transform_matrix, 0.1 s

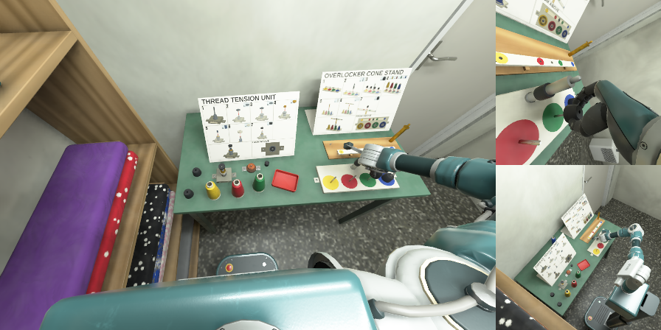R 419 -580 94, -22 -29 -93, 53 -83 14, 29, tips 15 24 124, 24 67 126, 6 68 126, -10 43 56, -22 42 51. Base. Head -5 60. Camera 119 -12 758, 50 -4 -87, -9 -100 0
matrix: 0.816 0.534 -0.223 0.419 0.466 -0.835 -0.293 -0.580 -0.342 0.135 -0.930 0.094; gripper: 0.029; thumb: 0.015 0.024 0.124; index: 0.024 0.067 0.126; middle: 0.006 0.068 0.126; ring: -0.010 0.043 0.056; little: -0.022 0.042 0.051
base: 0.000 0.000 0.000
head: -0.087 1.049

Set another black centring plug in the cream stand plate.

matrix: 0.816 0.534 -0.222 0.418 0.467 -0.834 -0.293 -0.580 -0.342 0.135 -0.930 0.068; gripper: 0.014; thumb: 0.016 0.036 0.122; index: 0.023 0.062 0.124; middle: 0.006 0.063 0.124; ring: -0.010 0.042 0.056
head: -0.086 1.047
